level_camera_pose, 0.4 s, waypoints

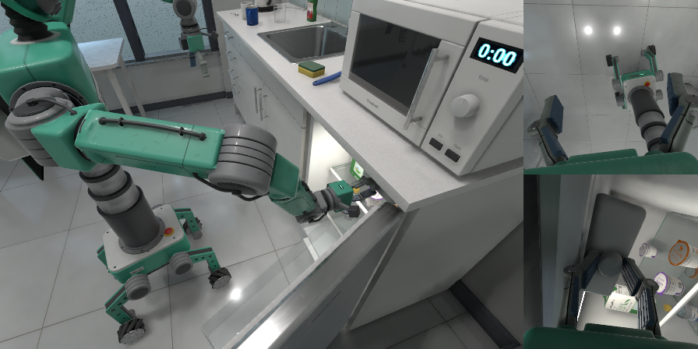R 296 553 519, 95 0 31, 2 100 -8, 29. L -260 369 987, 0 100 0, 53 0 -85, 116. Base. Camera 1325, -4 68 73, 100 5 0
R574638380595500531502600492029 L435592497500600500553500415116 B500500500

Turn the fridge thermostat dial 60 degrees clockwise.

R574638380595500531503600492045
